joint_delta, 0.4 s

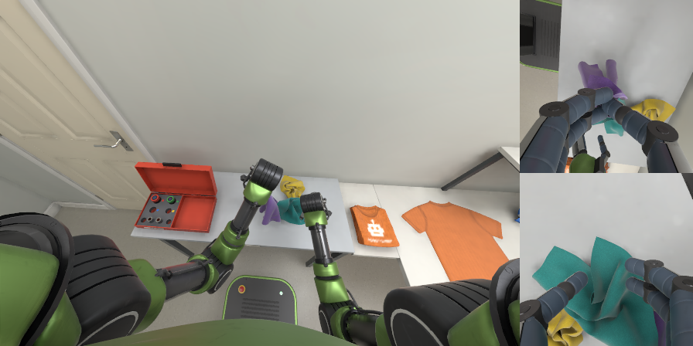R joints -11 -7 113 -26 -75 -138, 465 -198 80, 0 0 -100, -85 52 0, 39, tips 0 -29 146, 12 28 146, -12 28 146. L joints -34 11 125 -26 -102 -152, 461 19 262, 0 0 -100, 99 12 0, 0, tips 0 4 145, 12 -2 146, -12 -5 147. Torso joints 685. Base. Camera 106 5 881, 59 5 -81, 8 -100 0

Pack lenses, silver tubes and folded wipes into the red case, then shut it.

R480493426478564558501t500500500i500500500m500500500 Lt500475484i500518490m500522488 B500500500
